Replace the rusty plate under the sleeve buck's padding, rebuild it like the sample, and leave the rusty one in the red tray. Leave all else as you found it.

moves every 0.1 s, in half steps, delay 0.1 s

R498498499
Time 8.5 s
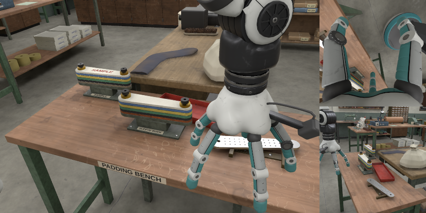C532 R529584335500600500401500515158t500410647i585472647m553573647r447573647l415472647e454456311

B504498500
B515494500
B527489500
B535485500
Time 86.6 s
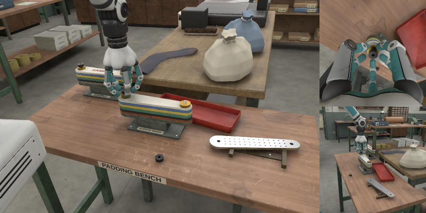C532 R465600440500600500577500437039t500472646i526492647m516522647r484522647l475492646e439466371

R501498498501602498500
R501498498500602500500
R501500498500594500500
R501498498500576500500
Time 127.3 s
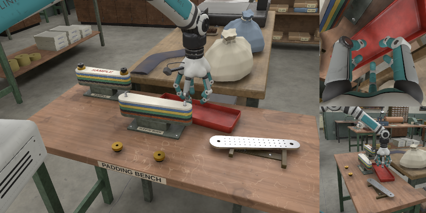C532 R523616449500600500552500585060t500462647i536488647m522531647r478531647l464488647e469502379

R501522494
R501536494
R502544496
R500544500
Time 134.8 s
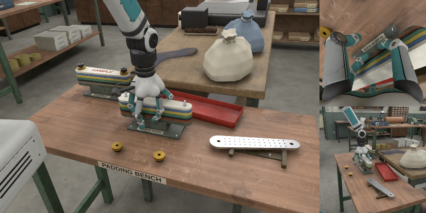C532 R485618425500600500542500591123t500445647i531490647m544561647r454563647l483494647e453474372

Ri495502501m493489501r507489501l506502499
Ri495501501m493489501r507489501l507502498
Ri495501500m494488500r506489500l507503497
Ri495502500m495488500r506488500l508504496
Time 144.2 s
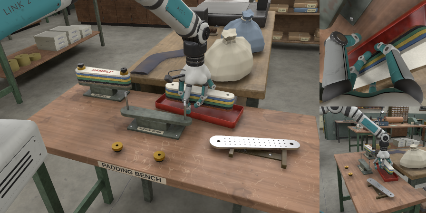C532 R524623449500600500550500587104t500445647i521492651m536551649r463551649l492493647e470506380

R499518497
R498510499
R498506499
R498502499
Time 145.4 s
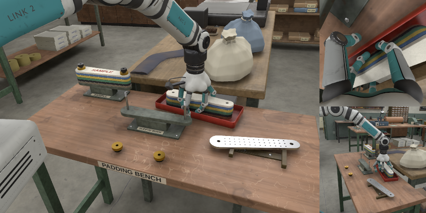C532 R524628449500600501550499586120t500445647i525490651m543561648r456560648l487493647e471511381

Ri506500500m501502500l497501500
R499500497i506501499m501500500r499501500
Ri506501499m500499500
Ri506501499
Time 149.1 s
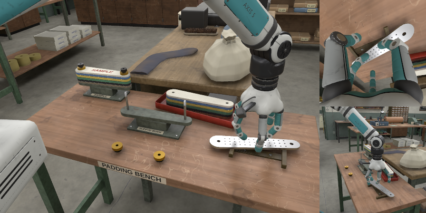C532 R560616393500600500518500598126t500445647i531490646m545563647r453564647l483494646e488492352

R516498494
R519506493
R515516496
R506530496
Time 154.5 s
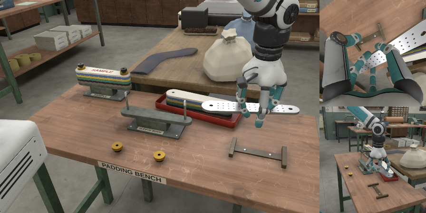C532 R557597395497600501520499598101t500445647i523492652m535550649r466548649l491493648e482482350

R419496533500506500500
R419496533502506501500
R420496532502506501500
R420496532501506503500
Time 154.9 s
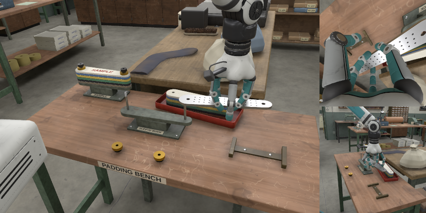C532 R540596403497600502524499597101t500445647i523492652m535550649r466548649l491493648e474474353

R419496533499508502500
R419496533500508500500
R419496533502506501500
R420496532502506501500
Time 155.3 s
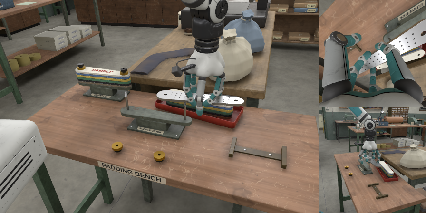C532 R523596410497600501530500595101t500445647i523492652m534550649r466548649l491493648e466469356

R420496532502506501500
R422496532502506501500
R422496531501506503500
R427496530501506503500
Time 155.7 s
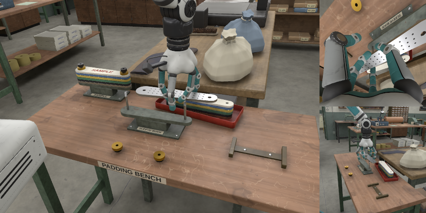C532 R508596417498600502534499594101t500445647i523492652m534550649r466548649l491493648e458465359

R438498525
R452500518500504500500
R471502511
R485504504
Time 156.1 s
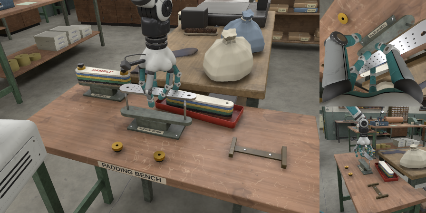C532 R492597423497600502538500593101t500445647i523492652m534550649r466548649l491493648e452464362

R494502499
R498498499502500501500
hold
hold
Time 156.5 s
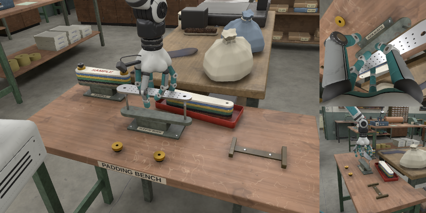C532 R490598424497600502538499592101t500445647i523492652m534550649r466548649l491493648e451464362

R501498498
R501500498
R499504497
R499506497
R499508497
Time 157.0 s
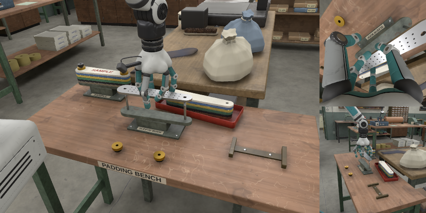C532 R491598424497600502538499592101t500445647i523492652m534550649r466548649l491493648e451464363

R500506500
R498504499
R499500497
hold
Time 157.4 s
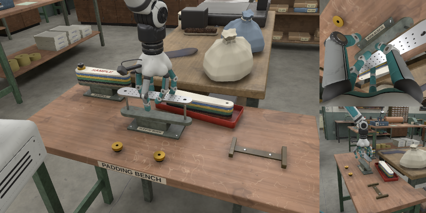C532 R491601424497600502538499592101t500445647i523492652m534550649r466548649l491493648e452466364

hold
hold
R498502499
R498508499
R501520498
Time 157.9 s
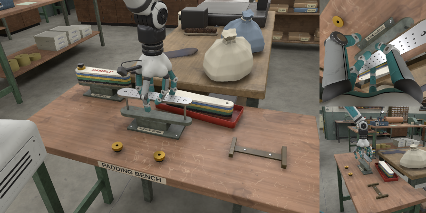C532 R490602424497600502538499592101t500445647i523492652m534550649r466548649l491493648e452466364

R501528498
R499536497
R499536497
R499534497
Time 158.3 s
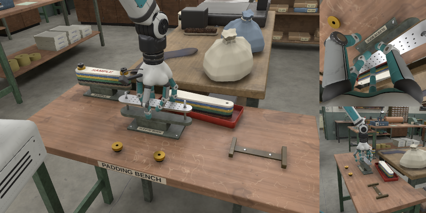C532 R490609424497600502538500592101t500445647i523492652m534550649r466548649l491493648e454469367

R500528500
R500520500
R499514497
R499508497
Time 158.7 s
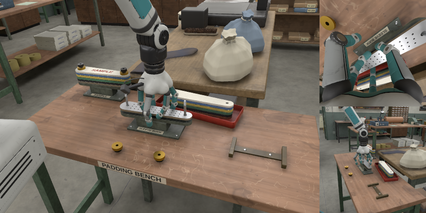C532 R491615424497600502538500592101t500445647i523492652m534550649r466548649l491493648e456473370

R499506497
hold
hold
hold
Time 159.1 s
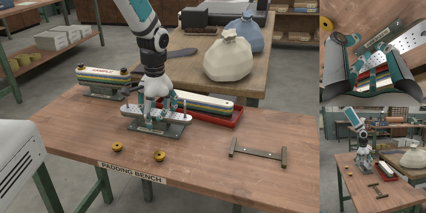C532 R491617424497600502538499592101t500445647i523492652m534550649r466548649l491493648e457474370

Ri505499500m507509499r493509499l495499501
Rl495500501
Rm508509499r493509499l495501501
R500500500i505499500m507508499r493509499l495501501
Rm503505500r496505500l495500501
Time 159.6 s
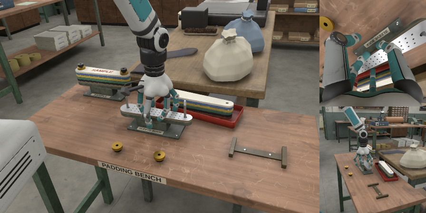C532 R490617424497600502538499592116t500445647i527490652m542559648r459557648l487493649e457474370

Ri501500499r497504500l495499500
Rr498503500l495498500
Ri499501499m500499500l495498500
R499498497i498501500m500499500l500499499
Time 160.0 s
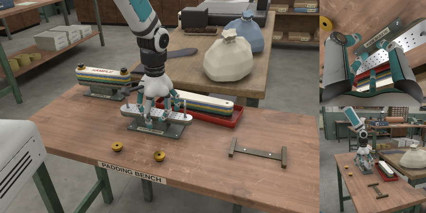C532 R491617424497600502538499592123t500445647i528490651m544563648r455562648l482491649e457475370

Rl503501499
Ri497502501l504501499
Ri499501500
Ri500501500
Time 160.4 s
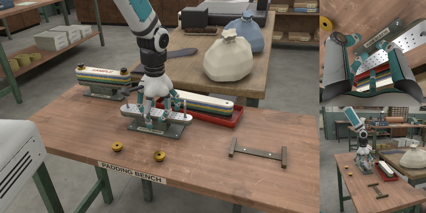C532 R490617424497600502538499592123t500445647i527490651m544562648r454563648l483491648e457475370

R499490497i502500500
R500476496i503500500l501500500
R500454496i502500500
R499436497i503499499l500501500
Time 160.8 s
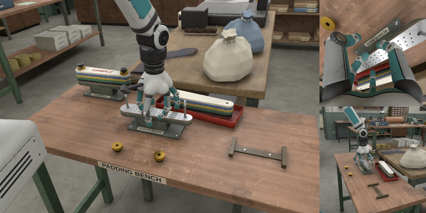C532 R491614424497600502538499592123t500445647i528491651m544562648r454563648l484492648e456473369

R504424502i505498499m501500499r499501499l499502499
R511422509498502499500l498502499
R531434523498504499500i504499499m502501499
R549454538498506499500m501501499r499501499
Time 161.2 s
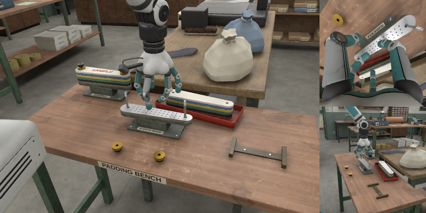C532 R492598426498600502539499592124t500445647i532489650m544562648r454564648l484494647e452466364

R567476550498510499500i501500499
R577494557499510497500i500500499
R581506559499510497500i499501499
R575516556499510497500i498501498
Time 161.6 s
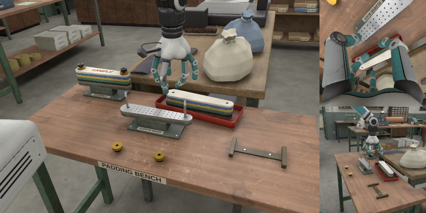C532 R507594437499600501545500589126t500445647i533489649m545563647r453565647l483494647e457472367

R564540549499510497500
R551562538501508498500
R537570525
R522564514501502498500
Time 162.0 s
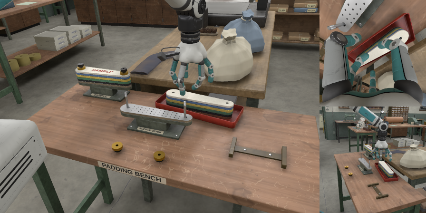C532 R521604447499600499551501586126t500445647i531490647m545563647r453565647l483494647e466490376

R509546509501502498500
R505528504
R502512501
hold
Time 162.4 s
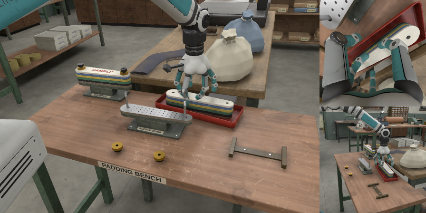C532 R523614449500600499552501586126t500445647i531490647m545563647r453565647l483494647e469500379

hold
hold
R497508497
R496522494
R498540495
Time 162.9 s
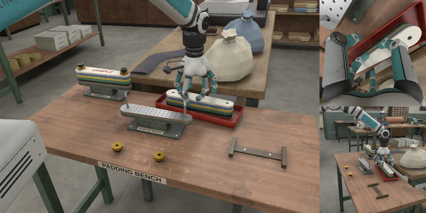C532 R523614449500600500552500586126t500445647i531490647m545563647r453565647l483494647e469501379

R499550497
R497546497
R496534498
R500524500
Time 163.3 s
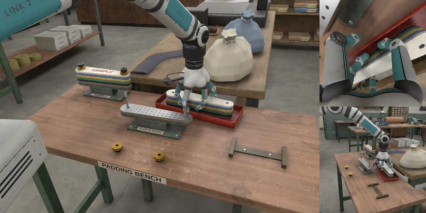C532 R523625448500600500552501586126t500445647i531490647m545563647r453565647l483494647e470507380

R500518500
R500508500
hold
hold
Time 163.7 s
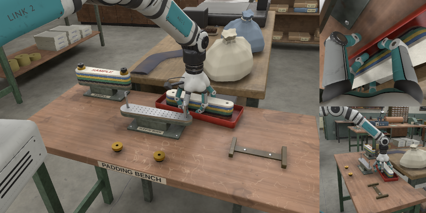C532 R523629449500600500552500586126t500445647i531490647m545563647r453565647l483494647e471510381

Ri497501501m497495501r503496501l503502500
Rm495493502r505493502
hold
Ri497501501m495493501r505493502l503501500
Ri497501501m495493501r505493501l503501500
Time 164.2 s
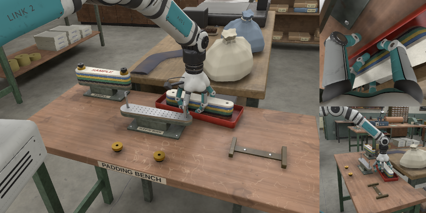C532 R523629449500600500552500586117t500445647i529491648m542557648r457560648l485496647e471510381

Ri497501501m495493501r505493501l503501500
Ri497501501m495493501r505493501l503501500
Ri497501500m496493500r505493500
Ri497502500m496493500r504493500l503503499
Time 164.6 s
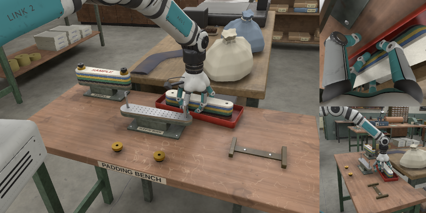C532 R523628449500600500552500586108t500445647i526491650m537552649r462553650l488495648e471510381

Ri497503500r504492500l504505498
Ri498504500m498495500r503492500l503505498
Rl502505499
Ri499504500l501505499
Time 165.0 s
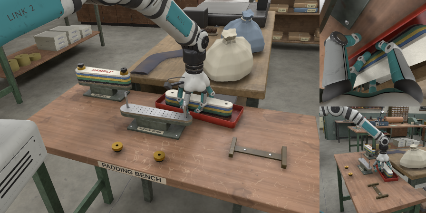C532 R523628449500600500552500586105t500445647i525491650m537552649r463551649l489494648e471510381

hold
hold
hold
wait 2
R498494499
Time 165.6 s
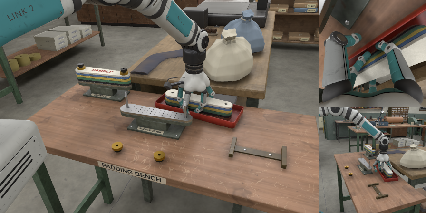C532 R523628449500600500552500586105t500445647i525491651m537552649r463551649l489494648e471510381

R498490499
R499484497
R499478497
R501474498
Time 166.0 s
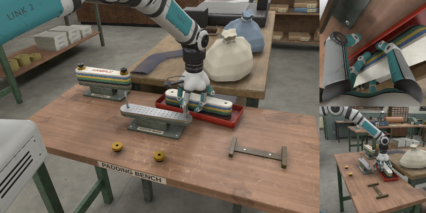C532 R523627449500600500552501586105t500445647i525491651m537552649r463551649l489494648e470509381

R500472500
R498474499
R498478499
R498480499
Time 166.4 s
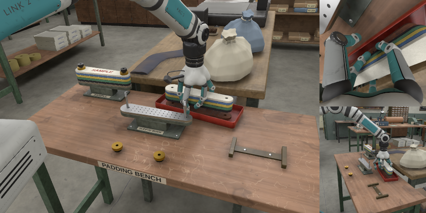C532 R523622449500600500552500586105t500445647i525491651m537552649r463551649l489494648e470506380

R499486497
R499490497
hold
hold
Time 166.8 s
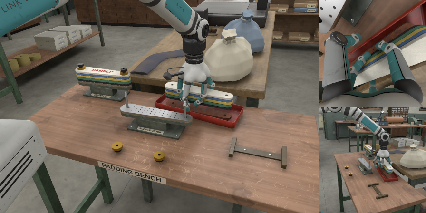C532 R523620449500600500552500586105t500445647i525491651m537552649r463551649l489494648e470504380

hold
R498494499
R498488499
R498480499
R499472497
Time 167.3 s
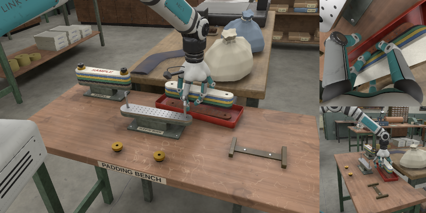C532 R523619449500600500552500586105t500445647i525491651m537552649r463551649l489494648e470504380

R499462497
R499454497
R498450499
R498448499
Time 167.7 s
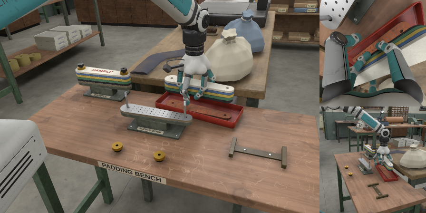C532 R523613449500600500552500586105t500445647i525491651m537552649r463551649l489494648e469499378

R498450499
R499454497499500502500
R497462497
R495470496
